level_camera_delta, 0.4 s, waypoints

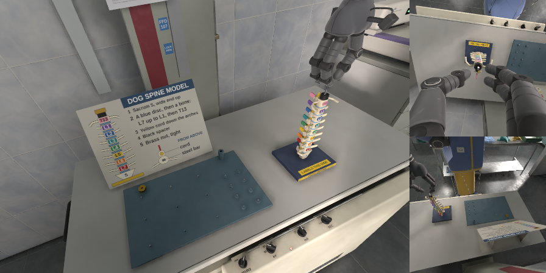R 322 274 518, 0 100 0, -90 0 -43, 29, tips 0 -26 177, 15 24 178, -15 25 178. Base. Camera 616, -6 67 74, 100 9 0

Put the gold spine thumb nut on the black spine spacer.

R449505485500468500501t500501500i500501500m500500500
